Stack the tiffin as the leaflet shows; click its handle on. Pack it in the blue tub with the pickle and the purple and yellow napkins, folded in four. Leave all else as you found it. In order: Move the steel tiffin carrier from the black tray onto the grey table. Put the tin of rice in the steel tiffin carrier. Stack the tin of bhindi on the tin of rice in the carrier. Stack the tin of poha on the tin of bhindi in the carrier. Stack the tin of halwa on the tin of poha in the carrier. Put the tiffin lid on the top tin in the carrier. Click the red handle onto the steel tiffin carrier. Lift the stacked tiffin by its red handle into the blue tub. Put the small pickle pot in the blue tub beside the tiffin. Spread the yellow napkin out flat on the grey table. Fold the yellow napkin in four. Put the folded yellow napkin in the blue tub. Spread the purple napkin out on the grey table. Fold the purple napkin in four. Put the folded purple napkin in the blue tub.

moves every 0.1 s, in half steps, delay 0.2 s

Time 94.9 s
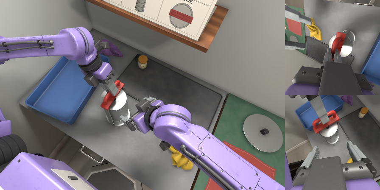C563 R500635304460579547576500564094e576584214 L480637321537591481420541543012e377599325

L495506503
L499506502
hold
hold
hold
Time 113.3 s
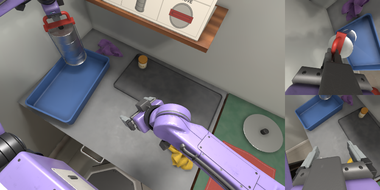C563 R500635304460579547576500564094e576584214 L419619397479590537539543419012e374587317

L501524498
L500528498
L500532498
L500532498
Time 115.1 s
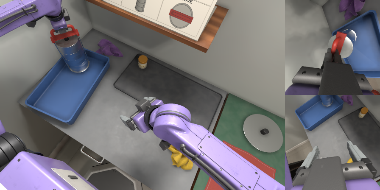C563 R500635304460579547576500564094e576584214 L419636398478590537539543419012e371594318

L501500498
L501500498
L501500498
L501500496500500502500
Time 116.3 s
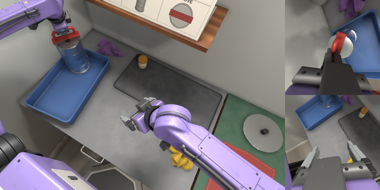C563 R500635304460579547577500564094e576584214 L419638398478590538539544419012e371594319

hold
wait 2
L499496496
L500502498500500500529
hold
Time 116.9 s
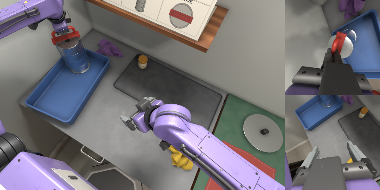C563 R500635304460579547576500564094e576584214 L419638398478590538539543419012e371594319

L500504498
hold
hold
hold
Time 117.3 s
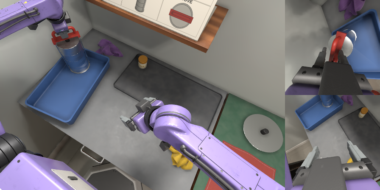C563 R500635303460579547576500564094e576584214 L419638398478590538539544419041e371594319

hold
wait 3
L499502502
hold
hold
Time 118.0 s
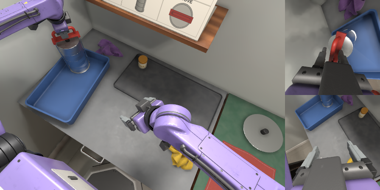C563 R500635304460579547576500564094e576584214 L419639398478590538539543419041e371595319

hold
L502496500
L503490497
L506478492
L509468487
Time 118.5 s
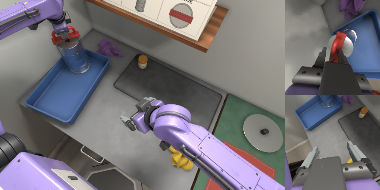C563 R500635304460579547576500564094e576584214 L419639398478590537539543419041e371595319

L514462482500498498500
L521460476499498496500
L533468467496494491500
L548478458494492485540
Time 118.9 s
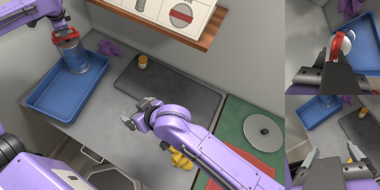C563 R500635304460579547576500564094e576584214 L420634396478590537540543419041e371593318

L564492448493488479500
L574504441492486473500e506492501
L582510439491484469500e507494502
L586516440490484467500e507498504
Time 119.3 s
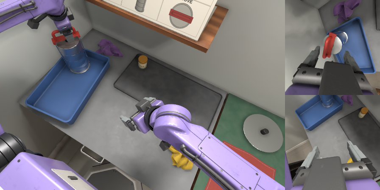C563 R500635304460579547576500564094e576584214 L428630389485593534547537420081e372589317

L586524449491484469500e512496505
L586534457493486471500e514498509
L586548471496486474500e520502514
L582558482499488478500
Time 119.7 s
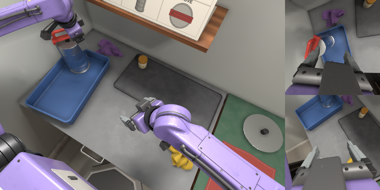C563 R500635304460579547576500564094e576584214 L441633381497596529558526423081e373588318

L582566491501488479500
L582568497501488479500
L582570497503488479500
L580570499503490479500
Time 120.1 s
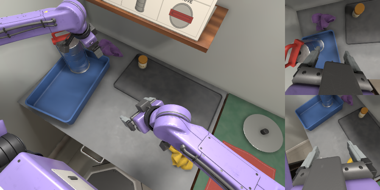C563 R500635304460579547577500564094e576584214 L456643377508596528568516428081e378588320

L580570497503490479500
L580568499503490479500e541516525
L581568501503490479500
L579566506504490481500
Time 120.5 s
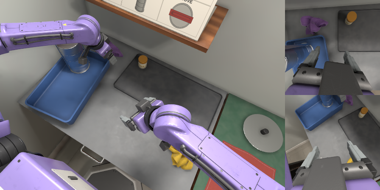C563 R500635304460579547577500564094e576584214 L469654376517594530574508433081e384589324

L580562516502490483500
L578554527503492487500
L579548539502494491500
L579544547
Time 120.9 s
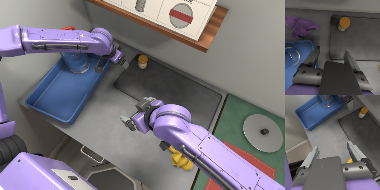C563 R500635304460579547577500564094e576584214 L483665378524592532578502438081e393591328

L579540553501498498500e593534521
L579538555501498498500e592540517
L575538556e592548513
L568540554502498500500e588550508
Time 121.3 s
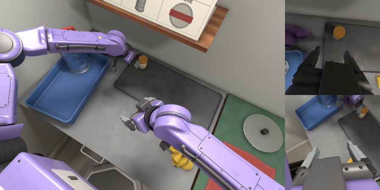C563 R500635304460579547577500564094e576584214 L495672385525591533580500440081e408594332

L556542546502498500500e577552504
L544546539
L532548531
L523550525
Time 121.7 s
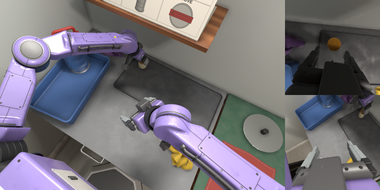C563 R500635304460579547577500564094e576584214 L506678394525591533581500441081e423602334

L515546521
L512542518
L510532514
L505522511
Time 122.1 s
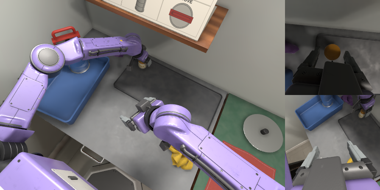C563 R500635304460579547577500564094e576584214 L510686398525591534581500441081e431609334

L503512505
hold
hold
hold
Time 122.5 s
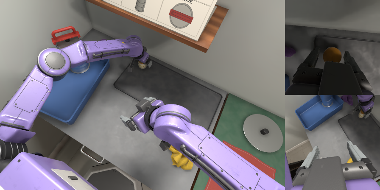C563 R500635304460579547577500564094e576584214 L511690399525591534581500441081e434613333

L500500500500500500460
L500500500500500500460
L500500500500500500460
L500500498500500500490
L500500500500500500490
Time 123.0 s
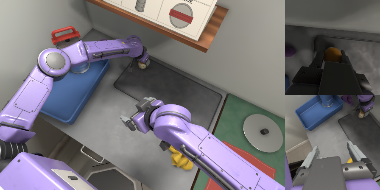C563 R500635304460579547576500564094e576584214 L511690399525591534581500441051e434613333

L498500500500500500490
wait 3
L500500500
hold
hold
L500496498
L500490498
L497478497
L495466495500498500500
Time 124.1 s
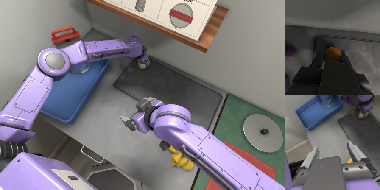C563 R500635304460579547576500564094e576584214 L511690399525591534581500441051e434613333

L486458491500492500500
L476456487500486500500e470462503
L463458482500478500500
L450462481500472500500
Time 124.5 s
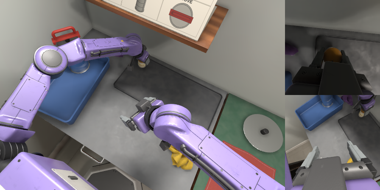C563 R500635304460579547576500564094e576584214 L510686398525591534581500442051e432610333

L442468479500466500500
L437470476500462500500
L434472475498458500500
L432472475498458500500
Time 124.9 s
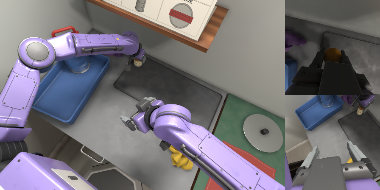C563 R500635304460579547576500564094e576584214 L503680396520590538589500454051e425601333

L433472477499458502500e464456488
L433474477500460502500
L433476479500460502500
L434478481500460500500
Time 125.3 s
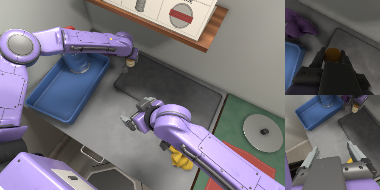C563 R500635304460579547576500564094e576584214 L493675392511590541597499476051e419592331

L433484487500458500500
L432488492498458500500
L431494496498458500500
L432496498500458500500e482486492
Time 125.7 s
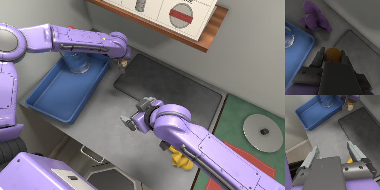C563 R500635304460579547576500564094e576584214 L483672389503590543600499495051e414586329

L434496499500460500500e482488492
L434498499500460502500e482490494
L434496499500460502500
L434498499500460502500
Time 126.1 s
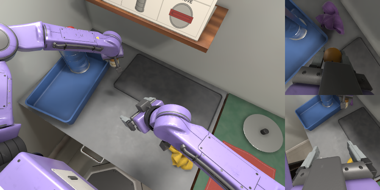C563 R500635304460579547576500564094e576584214 L472671388493591542598499519051e410583327

L434498499500458500500
L436498499500460500500
L436500501500460500500
L439506502500460500500e489500498
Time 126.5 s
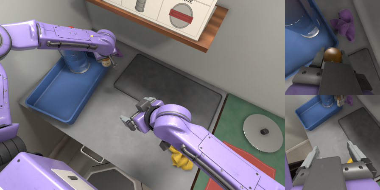C563 R500635304460579547576500564094e576584214 L460671388482590539590499544051e408581326

L444516505500462500500
L452526505500466500500
L465536506500474502500
L477542506500482500500
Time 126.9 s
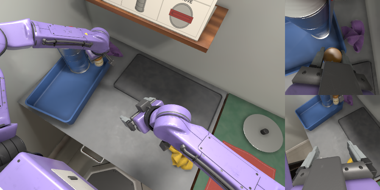C563 R500635304460579547576500564094e576584214 L450672388474591533578499563051e406580325

L488548503500490500500
L494550501e511524514
L500546500e510524514
L500540500e507522513
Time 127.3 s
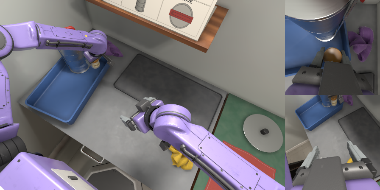C563 R500635304460579547577500564094e576584214 L445678389470591530569500572051e408583327

L500530498500500500500
L500520498
hold
hold
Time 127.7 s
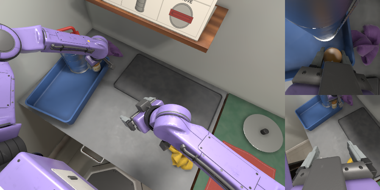C563 R500635304460579547577500564094e576584214 L444686389469591529568499573051e409586329

hold
L500500500
L500502500
L500504500
L500504500
L500504500
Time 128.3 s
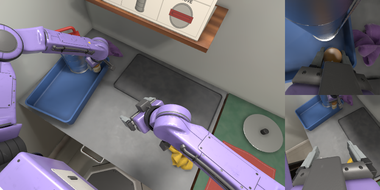C563 R500635304460579547576500564094e576584214 L444687389469591529568500573051e410587330

L500504498
L500506498
L501506498
L502506500
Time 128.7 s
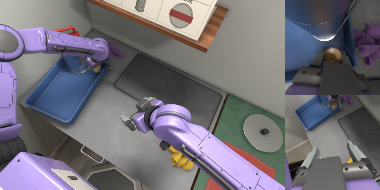C563 R500635304460579547576500564094e576584214 L444688389469591529568499573051e410588330

L500504500
L500504500
L500504500
L500506500
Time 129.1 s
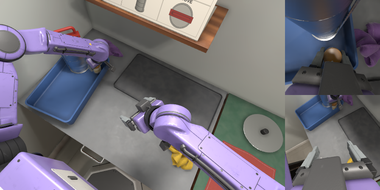C563 R500635304460579547576500564094e576584214 L445689389469591529568500573051e411588330

hold
L500506498
L501508498
L500500500
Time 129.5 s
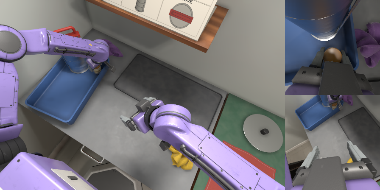C563 R500635304460579547576500564094e576584214 L444690389469591529568499573051e411588330

hold
L500500500
hold
hold
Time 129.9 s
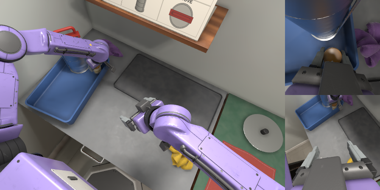C563 R500635304460579547576500564094e576584214 L444690389469591529568499573051e411588330

hold
L500500500500500500515
hold
hold
hold
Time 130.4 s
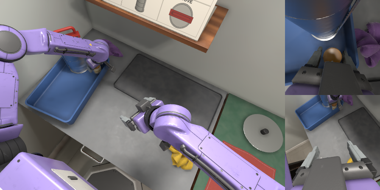C563 R500635304460579547576500564094e576584214 L444690389469591529568499573066e411588330

R506502499498504500460e499510494 L501494498e495504497
R514504497496508501460 L505488495
R529508493494514499462 L508476492
R543512490492520500500 L512464489
R556520485488528501500 L515454484
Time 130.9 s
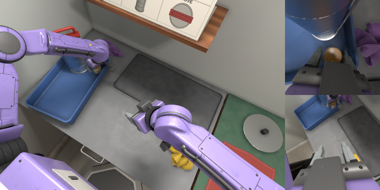C563 R501636303461579547578501562052e576585214 L445689389470591530568499573066e411589330

R566524482485534499500 L520446479
R570524483484538500500 L525444476498504500500
R572524483484538500500e505498468 L534450469498508499484e494474485
R572524481482538500500e505502470 L546458460493514498500e495478487
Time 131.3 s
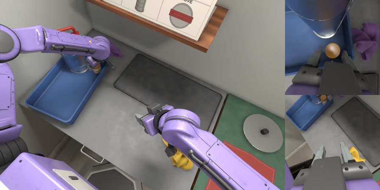C563 R509638301467582547586505551050e577584209 L447683387470591530569499573066e411585327

R573526480482538500500 L558466449491520496500e495482489
R573526480482538500500 L570474440488528495500e502486489
R573526480484538500500 L578480432488532493500e504488491
R571524479484538500500 L582484429486536491500e507492494
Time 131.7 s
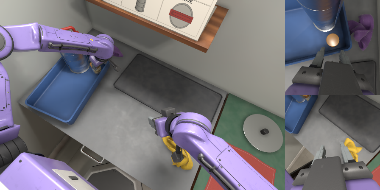C563 R521642299477586545595509531050e578584203 L454675381473592529573500568050e410580325

R571524479484538500500 L583484427486536491500e510494498
R572524481483536498500 L583484427486538491500e512496499
R572524481483536498500 L586486428486536491500e516500500
R573524480484538500500 L585490426486536493500e523502501
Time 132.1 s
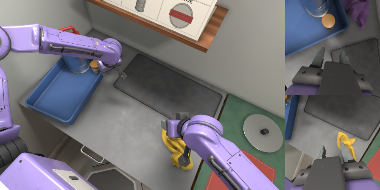C563 R534647295487591540599512506050e578585199 L469672368483595526586501550050e411578324

R573524478482538500500 L585494426486534493500e529506501
R571526479482538500500 L583500427486532495500e538508503
R571524479482538500500 L584506429487530497500e546510503
R571524479484538500500 L584512431487528497500e554514503
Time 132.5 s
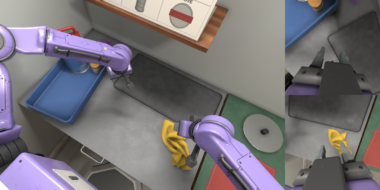C563 R546651292495594533598511484050e578585196 L483670356492597521595501532050e415578324

R571524479484538500500 L584516431487526499500e560516500
R571524477484538500500 L584518429489526498500e563518497
R571524477483538498500 L584520429489526498500e565522497
R569524477483536498500 L584520429489526498500e565524495
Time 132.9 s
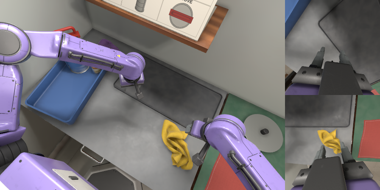C563 R558655288500597524592509462050e578584196 L497672344496599515599502516050e423580324

R569522479484536500500 L582520429489526498500e566526492
R563522481484534500500 L582520429489526498500e568530490
R555518483485530499500 L582518429489526498500e567532488
R542514486489524498500 L584518429489526498500e569536486
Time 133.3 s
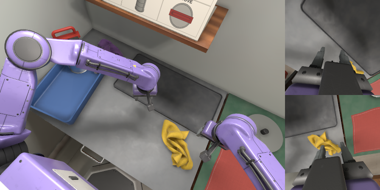C563 R569659285504599514582504443050e578584196 L511675333498599510600502501050e435584323

R528510489492516500500 L582518429489526498500e568538482
L576522432491524498500e567540480
R507502496498504500500 L571526438491522498500e562542477
R502500500 L560532449494518499500e555542479
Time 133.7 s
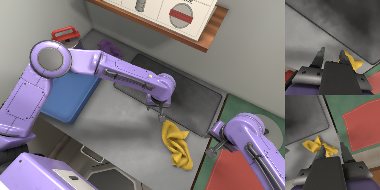C563 R576661282506600507574500432050e578584198 L524678321499600504599501486050e446590321

L548538460496512499500
L535540473
L524540482
L514532490
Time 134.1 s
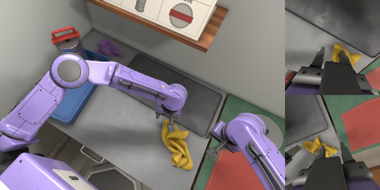C563 R577662282506600506573500431050e578584198 L534684313499600500597501476050e456597317

L509522494
L503512497
hold
hold
